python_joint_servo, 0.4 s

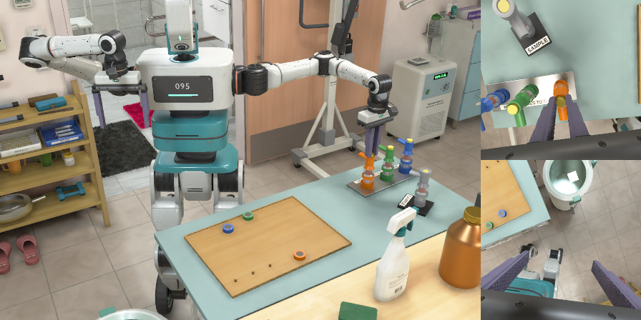R joints 133 44 -95 116 -51 98 -106, 321 -160 361, 0 0 -100, 1 -100 0, 128. L joints 91 127 -88 99 -90 93 6, 133 657 158, 0 0 -100, 56 -83 0, 20. Torso joints 378. Base. Camera 1713 281 1030, -87 -5 -50, -5 100 -2
right.servo_j([2.318, 0.761, -1.652, 2.029, -0.891, 1.716, -1.853])
right.gripper.move(0.128)
left.servo_j([1.584, 2.221, -1.528, 1.735, -1.569, 1.627, 0.103])
left.gripper.move(0.020)
torso.move(0.378)
base.move(0.000, 0.000, 0.000)

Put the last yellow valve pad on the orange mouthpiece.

right.servo_j([2.317, 0.761, -1.652, 2.030, -0.892, 1.716, -1.853])
left.servo_j([1.587, 2.222, -1.534, 1.736, -1.572, 1.622, 0.103])
left.gripper.move(0.031)
